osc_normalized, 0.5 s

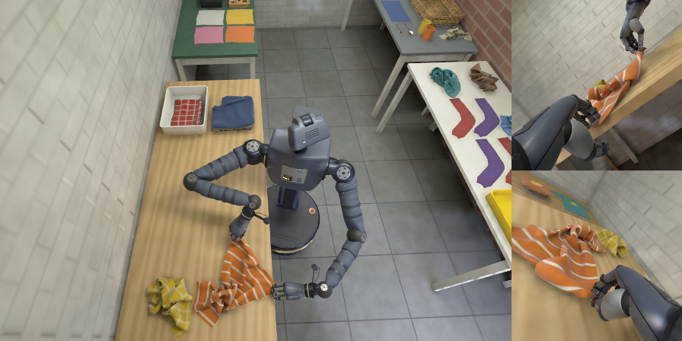R 444 -191 73, 11 -2 -99, 88 -47 10, 0, tips 18 47 120, 22 61 126, 4 59 126, -13 54 122, -28 55 109. L 623 46 -4, 17 -62 -76, -19 74 -65, 43, tips 15 -18 125, 21 -76 126, 4 -76 126, -12 -72 122, -27 -74 109. Base. Camera 856 7 1423, -51 -14 -85, -26 97 -1

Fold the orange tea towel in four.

[0.000, 0.000, 0.000, 0.000, 0.000, 0.000, 1.00, 0.000, 0.000, 0.000, 0.000, 0.000, 0.000, 0.000, 0.000, 0.000, 0.000, 0.000, 0.000, 0.000, 0.000, 0.000, 0.001, -0.018, 0.022, 0.000, 0.000, 0.000, 0.38, 0.000, -0.038, 0.000, 0.000, -0.027, 0.000, 0.000, 0.022, -0.005, 0.000, 0.041, 0.000, 0.000, 0.041, 0.000, 0.000, 0.000, 0.000]
